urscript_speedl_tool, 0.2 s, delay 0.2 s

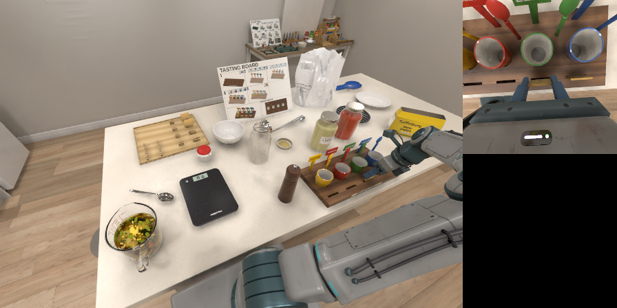R 541 577 492, -12 95 28, 92 0 40, 45. Base. Head -24 44. Camera 642, 0 69 72, 100 0 0

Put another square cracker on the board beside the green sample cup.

speedl(in_tool([-0.008, -0.002, 0.023, 0.00, 0.00, 0.00]), a=5)
rq_move(166)
set_base([0.000, 0.000, 0.00])
set_head([0.00, 0.00])
